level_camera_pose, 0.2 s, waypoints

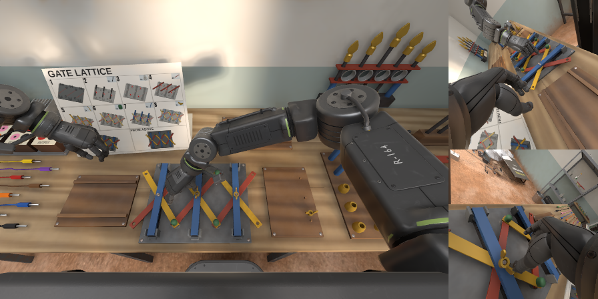R -122 546 215, -1 100 0, -87 -1 -50, 46, tips 10 2 105, 13 83 106, 5 37 63, -8 34 55, -18 33 50. L -359 449 289, 0 100 0, -100 0 0, 20, tips 13 -23 104, 20 -56 105, 6 -56 105, -8 -34 56, -18 -33 50. Base. Head 0 55. Camera 599, 0 82 57, 100 0 0
R470637304499600500413499450046t500500500i500500500m500500500r500500500l500500500 L410612322500600500400500500020t500500500i500500500m500500500r500500500l500500500 B500500500 E500500

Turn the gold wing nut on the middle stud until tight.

R473637302500600500414499450054t499492498 L410612322499600500400499500020
